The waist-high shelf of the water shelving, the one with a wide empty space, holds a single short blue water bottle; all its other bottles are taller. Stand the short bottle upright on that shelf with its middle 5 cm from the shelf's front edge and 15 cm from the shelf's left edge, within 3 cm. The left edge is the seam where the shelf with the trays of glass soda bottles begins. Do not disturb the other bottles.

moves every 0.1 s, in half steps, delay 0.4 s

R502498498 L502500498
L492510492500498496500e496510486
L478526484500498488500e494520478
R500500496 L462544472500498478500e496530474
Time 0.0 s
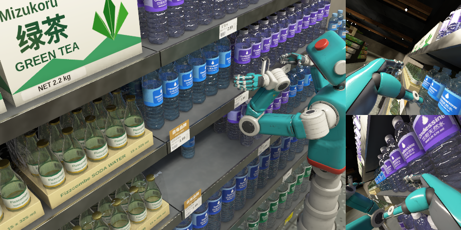C534 R611666590449495414418471550063t510492581i514569582m503570583r492570580l481569568e660719590 L542639508401497515514534593064t510508581i514431582m503430583r492430580l481431568e564696527

L450562464500498470500e502540472
L448574459500500466500
L450582460502502466500
L456588462502506468500
L460592466500510470500
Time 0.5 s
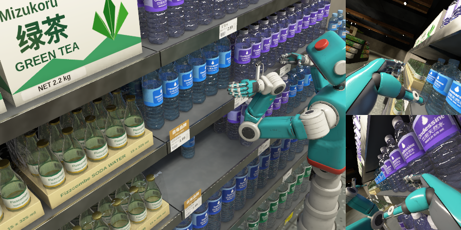C534 R611666591449495414418471550063t510492581i514569582m503570583r492570580l481569568e660719590 L536646505401508514516533593064t510508581i514431582m503430583r492430580l481431568e563699523

L468596474498514474500e534560466
L474600482498516476500e544566454
L482604494496518480500e557568447
L488604506496522484500e569566441
L494602522496526486500e575556435
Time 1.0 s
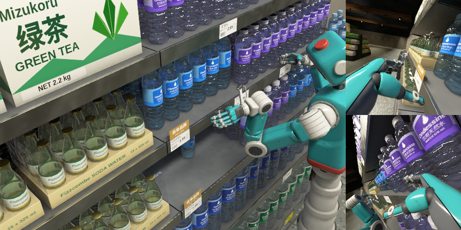C534 R611666590449495414418471550063t510492581i514569582m503570583r492570580l481569568e660720590 L524669496409536519530526592064t510508581i514431582m503430583r492430580l481431568e567712516

L498600534500528486500e575542431
L500594548504530486500e565526433
L499588558508532486500e551516448
L499578566510532486500e530506464
L497568572512530486500e512504488
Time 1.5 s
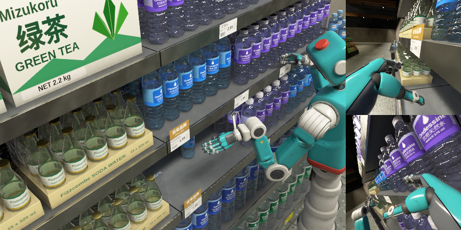C534 R611666590449495414418471550063t510492581i514569582m503570583r492570580l481569568e660719590 L520696498421550534550523583064t510508581i514431582m503430583r492430580l481431568e582728502

L493554572512528486500e498500508
L489540570510524486500e486498520
L489524558506520488500
L490514546502514492500
L492506530500510494500
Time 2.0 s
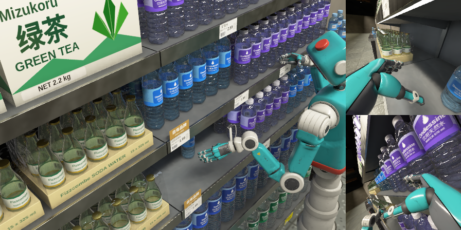C534 R610666590449495414418471550063t510492581i514569582m503570583r492570580l481569568e660719590 L520717515440555558573509567064t510508581i514431582m503430583r492430580l481431568e594733490

hold
hold
hold
hold
hold
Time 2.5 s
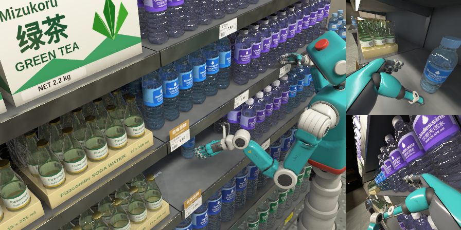C534 R610666590449495414418471550063t510492581i514569582m503570583r492570580l481569568e660719590 L517723528453557567582500557064t510508581i514431582m503430583r492430580l481431568e590732494

L502498498
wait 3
L492500506
L480502518
L470504530
L466506536
L466504540
L468502540
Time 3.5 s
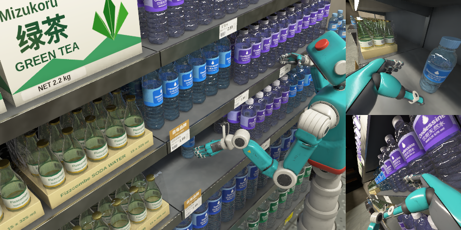C534 R611666590449495414418471550063t510492581i514569582m503570583r492570580l481569568e660719590 L517723529453557568582500557064t510508581i514431582m503430583r492430580l481431568e589732495

L474500536
L480498532
L484498526
L488498520
L494498510
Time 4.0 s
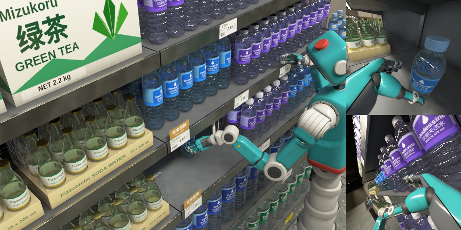C534 R610666590449495414418471550063t510492581i514569582m503570583r492570580l481569568e660719590 L508724538453557567582500557064t510508581i514431582m503430583r492430580l481431568e582728503

hold
hold
hold
Lt500495501i500505501m500505500r500505500l500504502
hold
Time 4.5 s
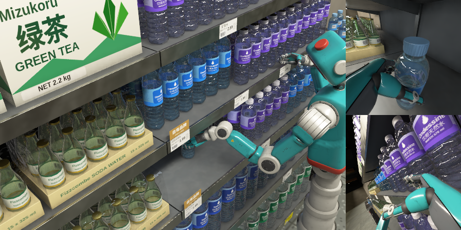C534 R610666590449495414418471550063t510492581i514569582m503570583r492570580l481569568e660719590 L503724545454557568582500557064t510508581i514431582m503430583r492430580l481431568e579726508

Lt500494500i500506500m500505500r500505500
Lt500495500i500504500m500505500r500505500
Lt500496500i500504500m500505500r500505500l500504502
Lt500499500i500499500m500505500r500505500l500512503
Lt500497500i500501500m500501500r500505500l500508502
Lt500491501i500503500m500501500l500502501
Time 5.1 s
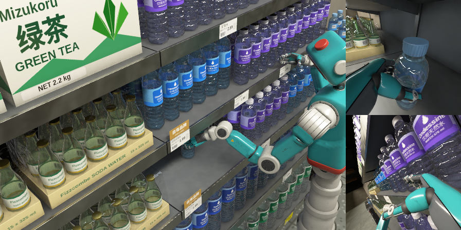C534 R611666590449495414418471550063t510492581i514569582m503570583r492570580l481569568e660719590 L503724545453557568582500557056t510502582i514437583m503436583r492435580l481435569e579726508

Lt500485501i500507501m500502500
Lt501483500i500508501m500504500r500502500
L502496498m500505500
L502490498r500503500
L502482498t500485500
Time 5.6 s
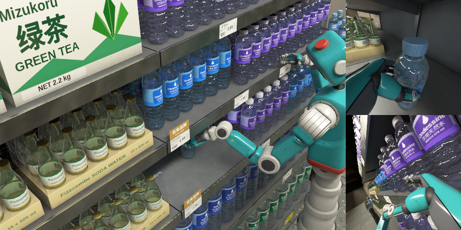C534 R611666590449495414418471550063t510492581i514569582m503570583r492570580l481569568e660719590 L503724545453557568582500557053t510500582i514438583m503438583r492441580l481442572e579726508

L502478498
L502482498
L502490498
hold
hold
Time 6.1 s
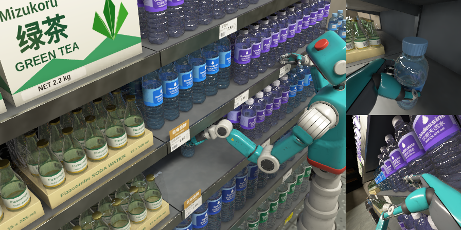C534 R610666590449495414418471550063t510492581i514569582m503570583r492570580l481569568e660719590 L503722545453557567582500557051t510499582i514438583m502438583r492441580l481442572e578725509

L506498478
L512498454
L517496430e509514448
L519496414
L521498404
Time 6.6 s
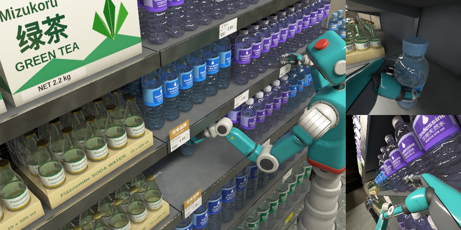C534 R610666590449495414418471550063t510492581i514569582m503570583r492570580l481569568e660719590 L503720545453557568582500557051t510499582i514438583m502438583r492442580l481442572e578725509

L523498400
L521498404
L519498412t499485499
L517500426
L515504440
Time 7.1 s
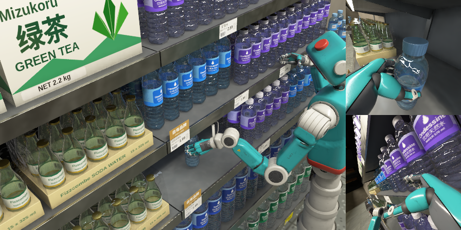C534 R610666590449495414418471550063t510492581i514569582m503570583r492570580l481569568e660720590 L508720524453557568582500557051t510499582i514438583m502438583r492442580l481442572e581728496

L510512456
L508518472
L506518486
L504512494
hold
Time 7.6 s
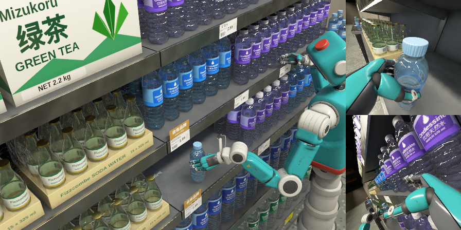C534 R610666590449495414418471550063t510492581i514569582m503570583r492570580l481569568e660719590 L512720505453557568582500557051t509499582i514439583m502438583r491442580l481442572e588729482

Lt501485500i499508500r501503500
L502500500
hold
hold
hold
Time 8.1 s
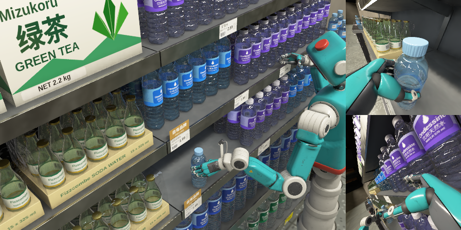C534 R610666590449495414418471550063t510492581i514569582m503570583r492570580l481569568e660719590 L512724502453557568582500557051t509499582i514439583m502438583r492442580l481442572e591729480

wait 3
Lt501492500i500504500m500502500r500501500
Lt501500500i500501500m500501500r500501500
Lt500502500i500498500m500498500r500498500l500498499
Lt500504500i500496500m500495500r500495500l500496499
Lt500507499i500493500m500492500r500489500l500491496
Li500494499
Lm500497500r500494500l500493497
Lt500501500l500496498
hold
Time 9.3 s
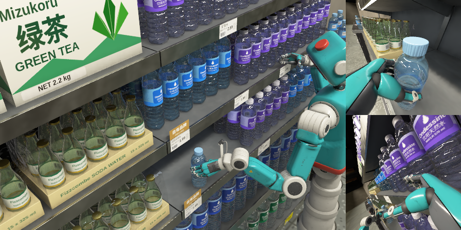C534 R610666590449495414418471550063t510492581i514569582m503570583r492570580l481569568e660719590 L512724502453557567582500557056t510502582i514436583m502436583r492440580l482441572e591729480

hold
hold
hold
hold
hold
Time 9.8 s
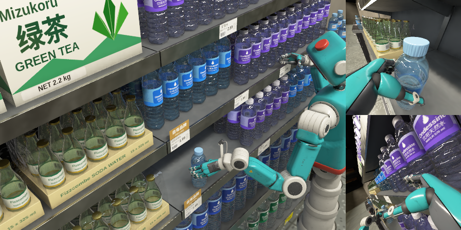C534 R610666590449495414418471550063t510492581i514569582m503570583r492570580l481569568e660719590 L512724502453557568582500557064t510508581i514430582m502430583r492430580l482432568e591729480

L508498492
L518494478
L530490460
L539488444e536492460
L543488438
L543486440
L537488448
L530490458
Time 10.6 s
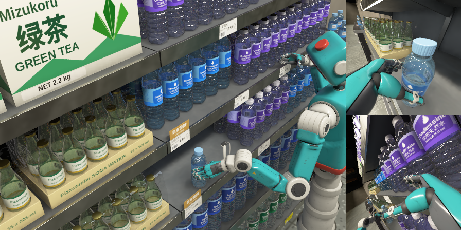C534 R610666590449495414418471550063t510492581i514569582m503570583r492570580l481569568e660719590 L515723498453557568582500557064t510508581i514430582m502430583r492430580l482432568e594729477

L520494472
hold
hold
L502498498
hold
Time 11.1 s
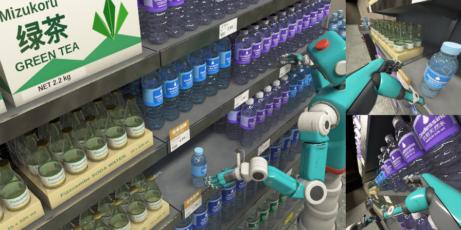C534 R610666590449495414418471550063t510492581i514569582m503570583r492570580l481569568e660719590 L525720484453557568582500557064t510508581i514430582m502430583r492430580l482432568e603726469

hold
hold
hold
hold
hold
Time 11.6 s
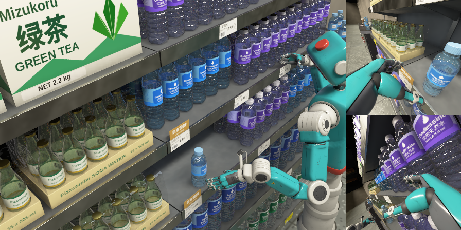C534 R610666590449495414418471550063t510492581i514569582m503570583r492570580l481569568e660719590 L526720482454557568582500557064t510508581i514430582m502430583r492430580l482432568e604726468

hold
hold
hold
hold
hold
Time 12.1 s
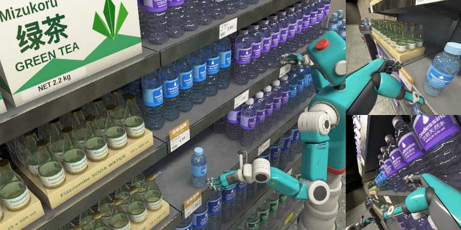C534 R610666590449495414418471550063t510492581i514569582m503570583r492570580l481569568e660719590 L526720482454557567582500557064t510508581i514430582m502430583r492430580l482432568e604726468

done
